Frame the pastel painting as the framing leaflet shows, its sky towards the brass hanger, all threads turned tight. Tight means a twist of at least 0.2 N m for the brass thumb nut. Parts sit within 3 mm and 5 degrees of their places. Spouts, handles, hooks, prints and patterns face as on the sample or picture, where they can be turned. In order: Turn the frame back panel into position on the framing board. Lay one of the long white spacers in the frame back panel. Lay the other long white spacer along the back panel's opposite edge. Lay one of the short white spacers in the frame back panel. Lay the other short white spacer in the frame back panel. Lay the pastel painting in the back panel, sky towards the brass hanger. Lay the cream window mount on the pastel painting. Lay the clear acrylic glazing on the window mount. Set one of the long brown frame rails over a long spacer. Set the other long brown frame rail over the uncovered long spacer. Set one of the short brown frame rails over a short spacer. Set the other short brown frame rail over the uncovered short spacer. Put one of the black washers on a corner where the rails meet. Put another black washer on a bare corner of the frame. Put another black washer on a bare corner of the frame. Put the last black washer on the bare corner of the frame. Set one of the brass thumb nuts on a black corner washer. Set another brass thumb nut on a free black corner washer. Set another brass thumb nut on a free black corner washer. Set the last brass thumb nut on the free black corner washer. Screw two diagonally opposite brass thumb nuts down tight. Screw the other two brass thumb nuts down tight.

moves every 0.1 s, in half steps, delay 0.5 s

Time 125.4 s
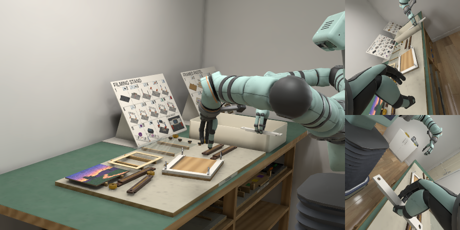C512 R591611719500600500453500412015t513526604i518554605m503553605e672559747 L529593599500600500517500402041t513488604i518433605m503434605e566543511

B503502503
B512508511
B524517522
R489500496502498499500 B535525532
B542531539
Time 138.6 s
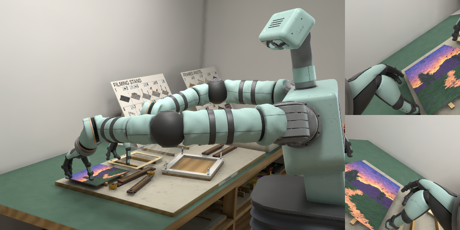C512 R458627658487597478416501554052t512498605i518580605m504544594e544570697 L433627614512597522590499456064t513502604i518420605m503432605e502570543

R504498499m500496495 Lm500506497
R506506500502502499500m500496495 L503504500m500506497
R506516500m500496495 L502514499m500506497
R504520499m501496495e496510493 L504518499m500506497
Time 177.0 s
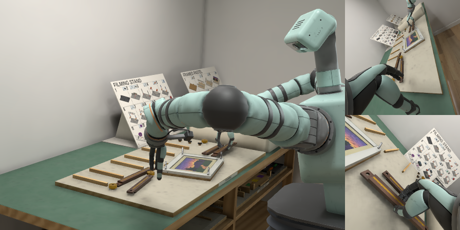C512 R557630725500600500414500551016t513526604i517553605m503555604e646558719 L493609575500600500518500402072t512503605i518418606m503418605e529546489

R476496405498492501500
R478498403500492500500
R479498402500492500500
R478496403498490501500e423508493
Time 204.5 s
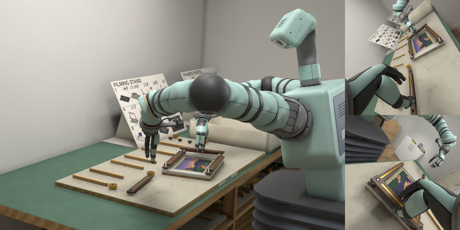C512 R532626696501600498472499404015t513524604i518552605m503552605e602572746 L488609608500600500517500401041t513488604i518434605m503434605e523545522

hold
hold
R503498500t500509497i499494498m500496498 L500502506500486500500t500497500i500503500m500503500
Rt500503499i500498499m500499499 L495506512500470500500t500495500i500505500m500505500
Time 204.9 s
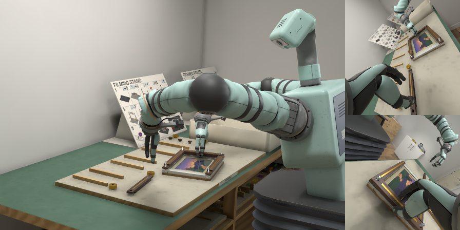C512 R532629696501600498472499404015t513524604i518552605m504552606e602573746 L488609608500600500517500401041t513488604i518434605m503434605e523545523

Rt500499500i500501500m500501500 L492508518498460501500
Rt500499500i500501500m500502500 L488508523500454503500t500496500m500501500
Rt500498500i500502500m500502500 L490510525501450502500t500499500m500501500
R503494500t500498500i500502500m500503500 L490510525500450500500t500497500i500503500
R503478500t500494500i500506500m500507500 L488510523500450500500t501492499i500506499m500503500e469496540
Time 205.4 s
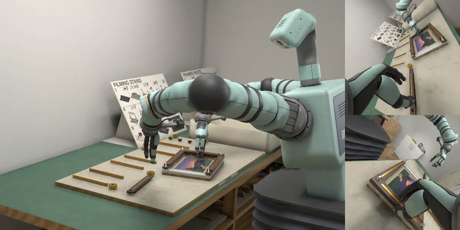C512 R532629696501600498472499404016t513524604i517552605m504552605e602573746 L488609609501600500525500403039t513487604i518435605m503435605e523545523

R504460502500502500500t500490500i500511500m500512500 L487510522501448502500t500500501i500499500m500501500e468494543
R514444517500512500500 L487512522501448502500t500502500i500498500
R527434532500524500500 L490520522501450502500
R543448550500536500500 L491538521501454502500
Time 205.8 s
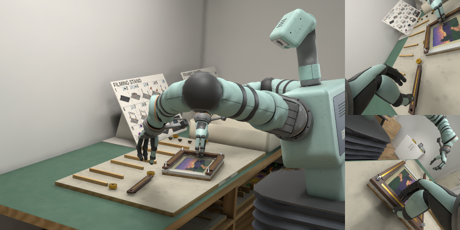C512 R532629696501600498472499404020t513522604i517554605m504555605e602573746 L485612614500600500557500418031t513483604i518439605m503438605e519545526

R552470564500544500500 L492554518500460500500t500501500
R554480569500548500500i500501501e593462513 L495552512500474500500
R554482569502550499500 L501538504
R554480567502550499500 L503518497
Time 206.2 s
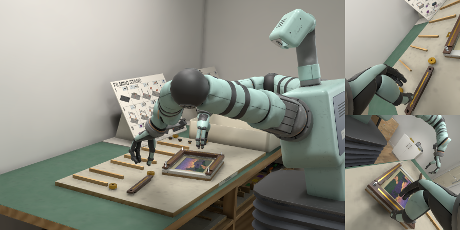C512 R534620699501600498466499406039t512513604i518564605m504566605e605569747 L481616619500600500583500445029t513481604i518440605m503439605e513544535

R556480565503548500500
R554482567503548500500 L502498499
R551484562500546500500
R539486548500534500500
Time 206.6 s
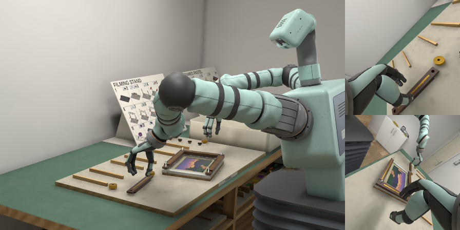C512 R544613713500600498436499423042t512512604i518566605m504567605e624560751 L479627622500600500594500467030t513483604i518439605m503439605e505548546

R525490532502522499500
R512494514502512499500
R504496502
hold
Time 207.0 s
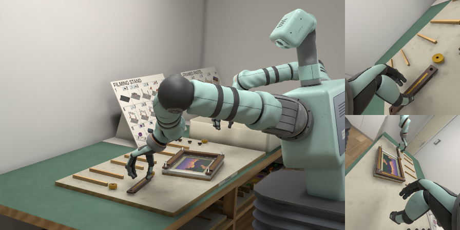C512 R556610728499600500412499452042t512512604i518567606m504567605e645552749 L480628622500600500594500467031t513483604i518439605m503439605e505550547

hold
hold
L502510499
L502522499
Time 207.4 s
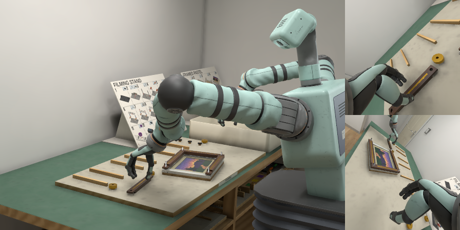C512 R561608734500600500406500466042t512512604i518567606m504567605e653549746 L479629622500600500594500467031t513483604i518439605m503439605e505550547

L502524499
L500520497
L500510497
L502502499
hold
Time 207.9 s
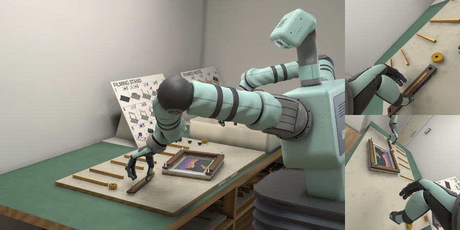C512 R561608734500600500406500466042t512512604i518567606m504567605e654549746 L480631622500600500594500466031t513483604i518439605m503439605e504550548

hold
hold
Lt500495500i500505500m500505500
Lt500489500i500511500m500510500
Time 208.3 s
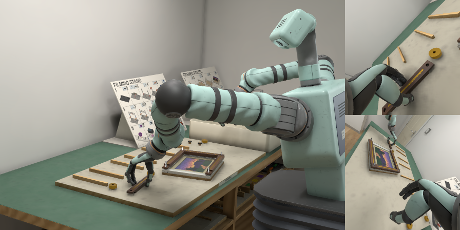C512 R561608734500600500406500466042t512512604i518567606m504567605e654549746 L479634622500600500594500467031t513483604i518439605m503439605e503553549

Lt500496500i500502500m500501500
Lt501491498i500505498m500502499
Lt501487496i499507497m501503498
Li499509498m501505499
hold
Li500508498m500504499
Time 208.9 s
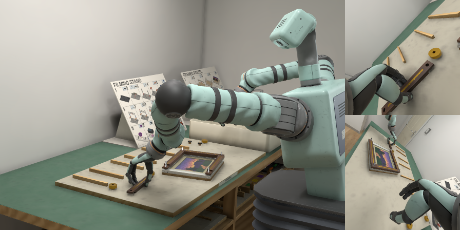C512 R561608734500600500406500466042t512512604i518567606m504567605e654549746 L479634622500600500594500467019t513477604i518445606m503445605e503553549

hold
hold
L502482499
L503462500e504474499
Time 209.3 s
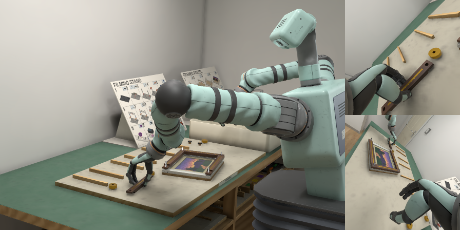C512 R561608734500600500406500466042t512512604i518567606m504567605e654549746 L479635622500600500594500467016t513474604i517446605m504445605e503553549

L508438503500506500500
L515422508500516500500
L526434515500530500500
L535458520500540500500
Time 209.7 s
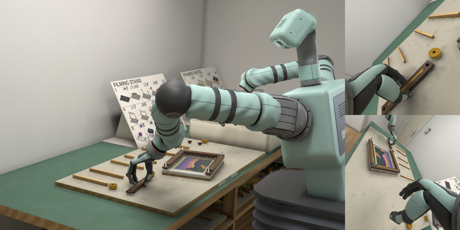C512 R561608734500600500406500466042t512512604i518567606m504567605e654549746 L479634622500600500594500467015t513474604i518446605m504446605e503553549

L539478524500544500500
L539490524500544500500
L538496526500544500500
L539496524502546499500
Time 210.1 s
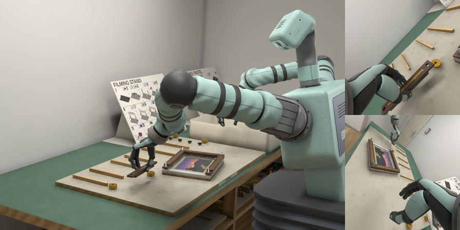C512 R561608734500600500406500466042t512512604i518567606m504567605e654549746 L482621624500600500591500458015t513474604i518446605m504446605e506546546

L539498524502546499500
L539498524502544499500e495494515
L539498524500544500500
L539498524500546500500
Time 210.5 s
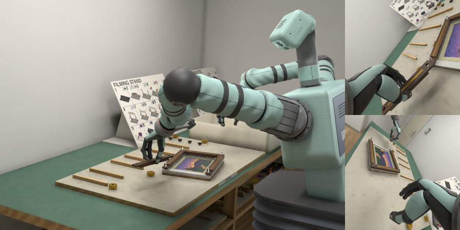C512 R561608734500600500406500466042t512512604i518567606m504567605e654549746 L490617629499600500572500431015t513474604i518446605m504446605e508545544

L539498524502544499500
L538496526502544499500
L539498524500546500500
L541498523501546502500
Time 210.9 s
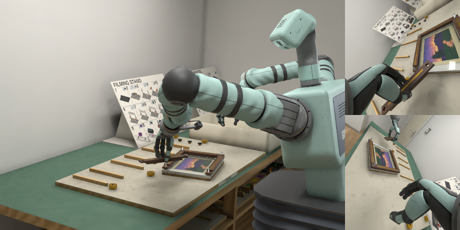C512 R561608734500600500406500466042t512512604i518567606m504567605e654549746 L498617635500600500544500410015t513474604i518446605m504446605e507544545

L539498524503544500500
L538498523502544499500
L531506518500536500500
L525514513500526500500
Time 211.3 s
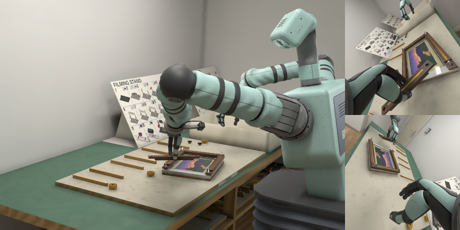C512 R561608734500600500406500466042t512512604i518567606m504567605e653549746 L507617641500600501511501401015t513474604i518446605m504446605e506543549

L512514505500514500500
L504508499
L503504497
L502502499
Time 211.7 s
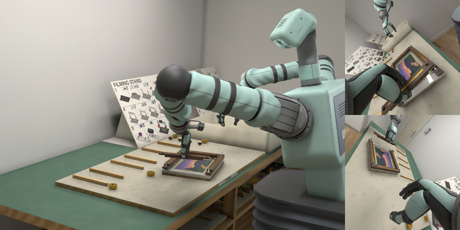C512 R561608734500600500406500466042t512512604i518567606m504567605e654549746 L515617646500600501478501402015t513474604i518446605m504446605e503544556

L502500499
hold
hold
hold
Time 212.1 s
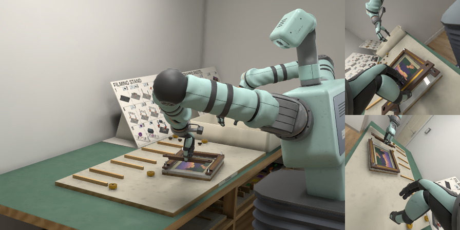C512 R561608734500600500406500466042t512512604i518567606m504567605e654549746 L517620648500600501470501405015t513474604i518446605m504446605e501547559

hold
L502508499
L502518499502498499500
L502516499e498504513
L500512497500498500500e498502510
L502508499
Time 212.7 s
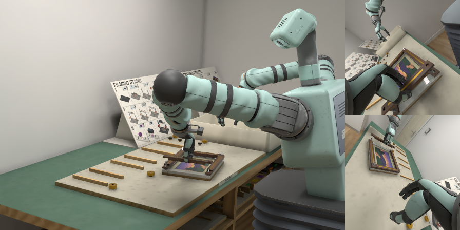C512 R561608734500600500406500466042t512512604i518567606m504567605e654549746 L517621648500600501470501405015t513474604i518446605m504446605e501548559

L503506497
L502502499
hold
hold
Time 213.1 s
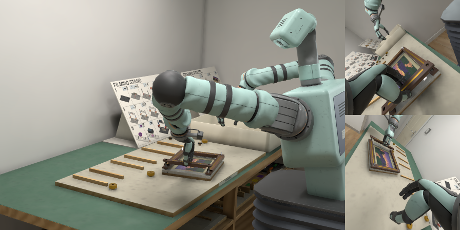C512 R561608734500600500406500466042t512512604i518567606m504567605e654549746 L517624648501600501471502404015t513474604i518446605m504446605e501549560

hold
hold
L502500496
L500504494
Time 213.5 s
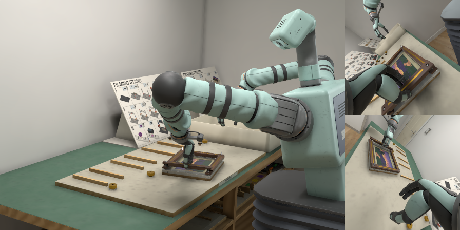C512 R561608734500600500406500466042t512512604i518567606m504567605e654549746 L517626648501600501471501404015t513474604i518446605m504446605e500549561

L500510494
L500514497
L502510499
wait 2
Lt502490497m500505498
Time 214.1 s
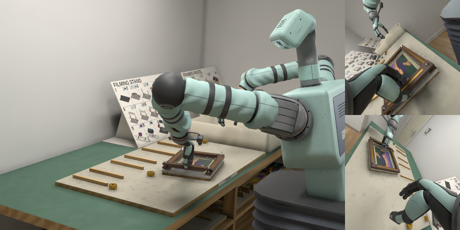C512 R561608734500600500406500466042t512512604i518567606m504567605e654549746 L517627648501600501471502404015t513474604i518446605m504445605e500550561

hold
hold
R478502514500506500500t500505501i500494500m500495500 Lt501495499i500504499m500502499
R452506530500512500500 Lt499500500i500499500m500500501
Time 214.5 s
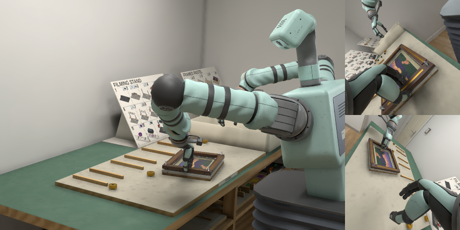C512 R561608734500600500406500466042t512512604i518567606m504567605e654549746 L517629648501600501471502404015t513474604i518446605m504445605e500551561

R434510540500518500500m500495500 Lt500501500m500499500
R423510545500520500500t500501500i500497500m500499500e428522517 L500498497t500501500i500498500m500498500
R418510549501522502500t500505499i500495499m500498499 Lt500502500i500498500m500497500
R417512550501522502500t500502500i500499500m500498500 L503494497t500503500i500497500m500497500
R420512551503522500500 L503474497t500509500i500492500m500492500
R420512551503522500500i500502500 L499452493t500510500i500491500m500491500
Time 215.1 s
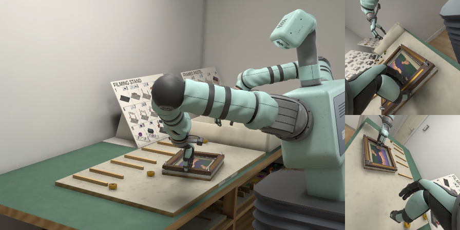C512 R556609737500600500405500470036t513515605i518563606m504564605e649551748 L517629648501600501471502404017t513475604i518446605m503445605e500551561

R420512551501522502500 L484440472500492500500t500509500
R421518549503522503500 L467436449500482500500i500496500
R433536539503520503500 L452450428500476500500
R450554527503514500500e432536482 L443468418498472501500
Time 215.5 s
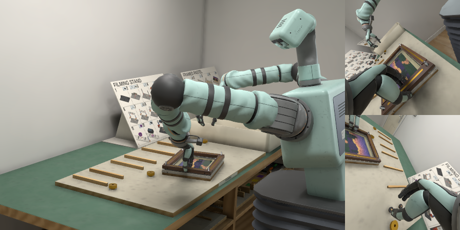C512 R538613748500600499401500485028t513519604i517558605m504561605e633556751 L517629648501600501471501404021t513477604i518443605m503442605e500551561

R472554516503508500500e456530485 L439478413497472500500
R490540506 L439480413497472500500
R500520500 L440480412498470501500
L443480415498470501500
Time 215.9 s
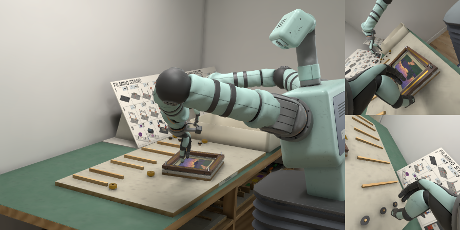C512 R520617760501600499400501502029t513518605i518560605m504560605e615562750 L513617642501600501478502402040t513487604i518434605m503434605e504545551

L454482434498478501500
R502498499 L468488456497486500500
L483494477497492500500
hold
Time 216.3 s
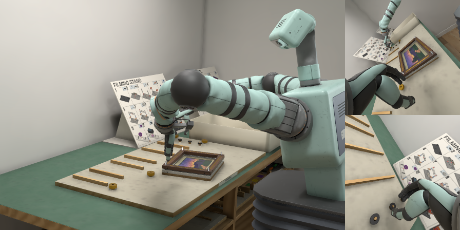C512 R513628764501600499400501508029t513518605i518560605m504560605e606569747 L499612624500600501499501400041t513488604i518434605m503433605e514544533

L503496500
hold
hold
hold
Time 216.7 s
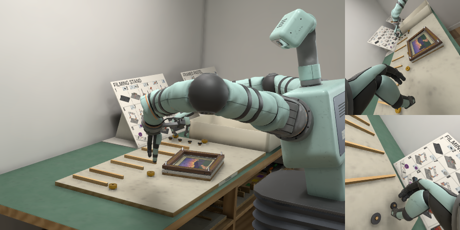C512 R513629764500600500400500509029t513518605i518560605m504560605e606569747 L489608609500600500516500401041t513488604i518434605m503433605e523545523

R503508500
R503520500
R503522500
R503518500500500503500
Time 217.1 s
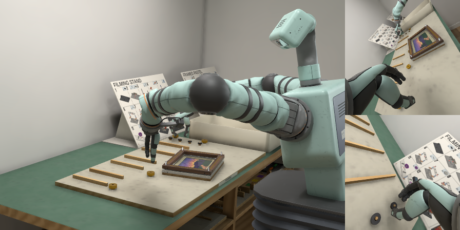C512 R513629764500600500400500509029t513518605i518560605m504560605e606569747 L488608608500600500517500402041t513488604i518434605m503433605e523545522

hold
R504500499
hold
hold
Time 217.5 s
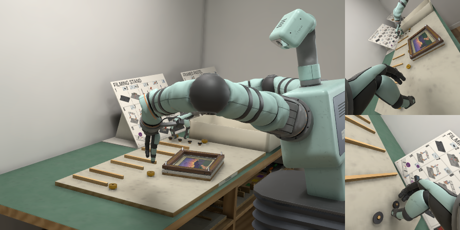C512 R513632764500600500400500509029t513518605i518560605m504560605e606570747 L488608608500600500517500402041t513488604i518434605m503433605e523545522

R502496499
hold
hold
Rt500504500i500497500m500497500
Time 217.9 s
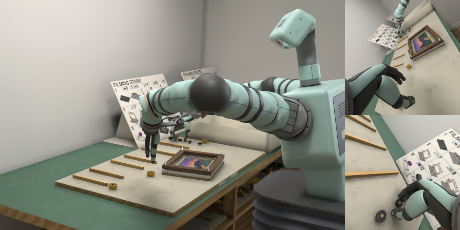C512 R513634764499600500400499509029t513518605i518560605m504560605e606572747 L488608608500600500517500402041t513488604i518434605m503433605e523545522

Rt500506500i500495500m500495500
Rt500506500i500495500m500495500
Rt500506500i500494500m500495500
Rt500506500i500494500m500495500
Rt500505500i500494500m500495500
Rt500502500i500498500m500494500
Rt500504499i500497499m500499500
Rt501509497i500495498m500499499
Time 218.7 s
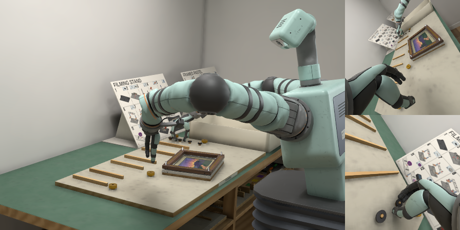C512 R513634764499600500400499509020t513523605i517556605m504556605e606572747 L488608608500600500517500402041t513488604i518434605m503433605e523545522

Rt501510497i500494498
hold
Rm500498498
Rt500507498
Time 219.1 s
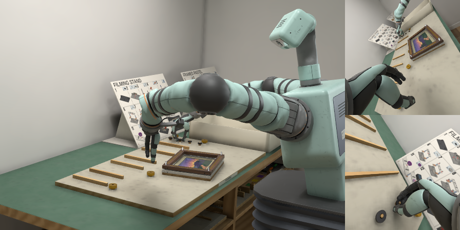C512 R513634764499600500400499509012t513526605i518552606m504551606e606572747 L488608608500600500517500402041t513488604i518434605m503433605e523545522

hold
hold
R502494499
R502490499
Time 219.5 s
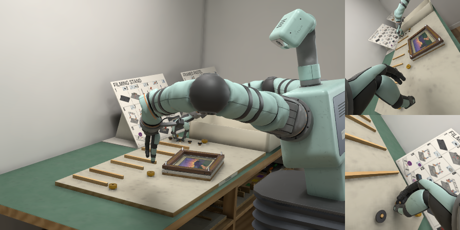C512 R513634764499600500400499509011t513528605i518551606m503551606e606572747 L488608608500600500517500402041t513488604i518434605m503433605e523545522

R502486499
R503484500
R503482500
R502474496
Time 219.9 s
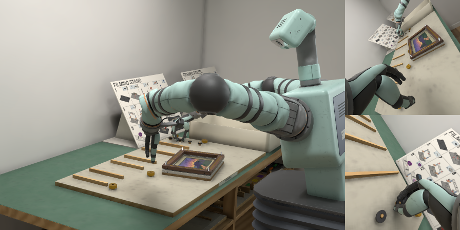C512 R513634764499600500400499509011t513528605i518551606m503551604e606572747 L488608608500600500517500402041t513488604i518434605m503433605e523545522

R501446486
R499422472500498500500
R495436441500492500500t501508498m500498500
R491462413500490500500t502509497i499494498e492470497
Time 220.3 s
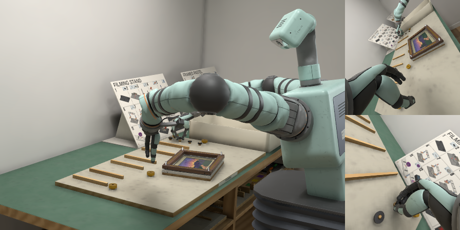C512 R513632764499600500400499509010t512528605i518551605m503551604e606571747 L488608608500600500517500402041t513488604i518434605m503433605e523545522

R491482400500490500500t502510497i499493498m500497500
R490492396499488498500m501496499
R490496396499486498500i499493497
R490498396500488500500
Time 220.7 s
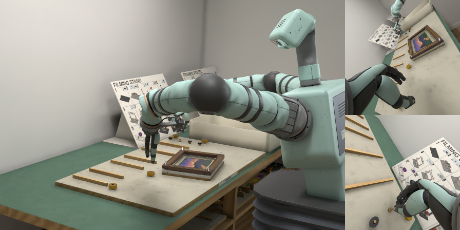C512 R513622762499600500400499508010t512528605i518551605m503551604e608566748 L488608608500600500517500402041t513488604i518434605m503433605e523545522

R490498396500488500500m500496498
R490496396500488500500
R490498396497488500500e458494478
R490498396497488500500
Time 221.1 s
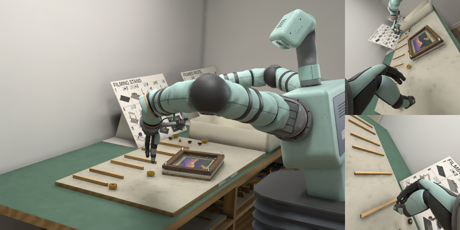C512 R510617741499600500400499500010t513529604i518551606m503552606e606560747 L488608608500600500517500402041t513488604i518434605m503433605e523545522

R490498396500488500500t499510497
R490496396500488500500
R490496396498488501500t499508497i500495499m501497499
R490496396498488501500t500510497i500494499
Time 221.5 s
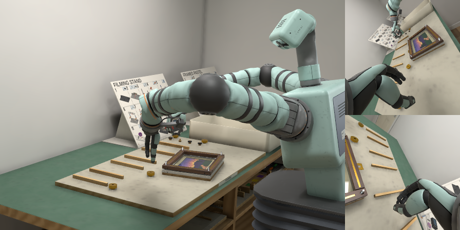C512 R507617718500600501400500491010t514528604i517550605m503551605e599559744 L488608608500600500517500402041t513488604i518434605m503433605e523545522

R491496397500488500500t501509498
R491496397500488500500t501507498i499495498
R491496397498488501500
R490500403498488501500m500497499e451502442
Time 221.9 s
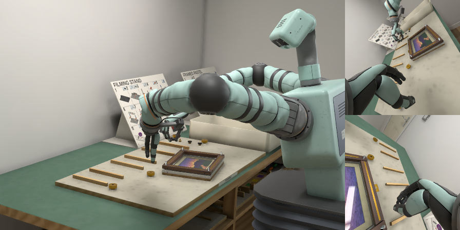C512 R504617695500600500402500482010t513528604i517550605m503551605e589558738 L488608608500600500517500402041t513488604i518434605m503433605e523545522

R493514424500492500500i500496499
R498526452500494500500
R500520479
R502510496
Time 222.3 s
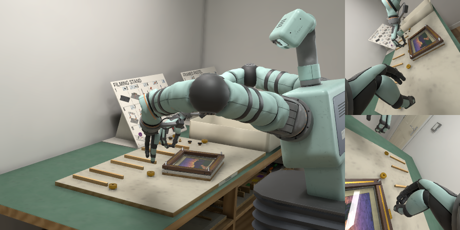C512 R501617671500600500404500473010t512528605i518550605m504552605e577558728 L488608608500600500517500402041t513488604i518434605m503433605e523545522

R504506502
hold
R503498500
hold
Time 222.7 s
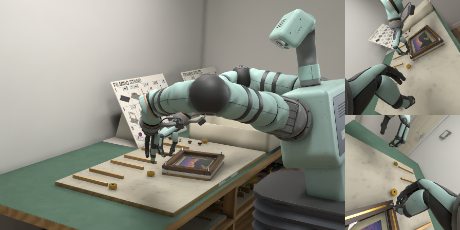C512 R499620654500600500406501466011t513528604i518551605m504552605e569560718 L488608608500600500517500402041t513488604i518434605m503433605e523545522

hold
hold
hold
hold
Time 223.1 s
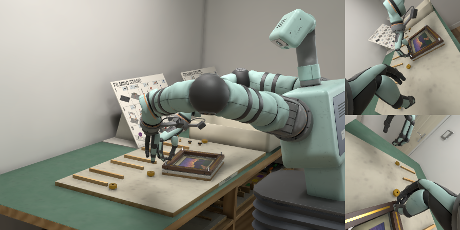C512 R499623654500600500406500466011t513528604i518551605m504552605e568562717 L488608608500600500517500402041t513488604i518434605m503433605e523545522

hold
R504498502
hold
hold
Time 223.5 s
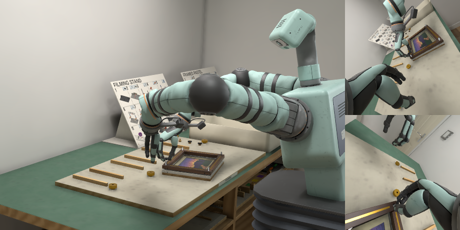C512 R499623654500600500406500466011t513528604i518551605m504552605e568562717 L488608608500600500517500402041t513488604i518434605m503433605e523545522

hold
R503502500
R503506500
R503506500
